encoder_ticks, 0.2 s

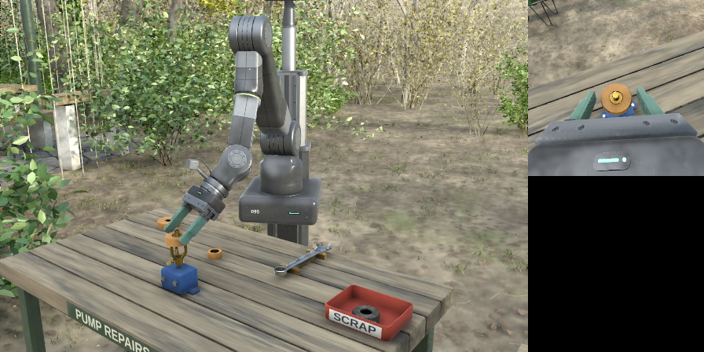R joints 8 47 102 -111 29 -39, 651 -167 138, 52 -54 -66, -72 -69 0, 75. Torso joints 481. Base. Camera 1723 226 570, -95 -16 -25, -17 99 -1
2144,2586,3209,785,2384,1603,75,481,0,0,2048

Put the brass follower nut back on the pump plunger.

2136,2562,3218,818,2383,1572,75,481,0,0,2048
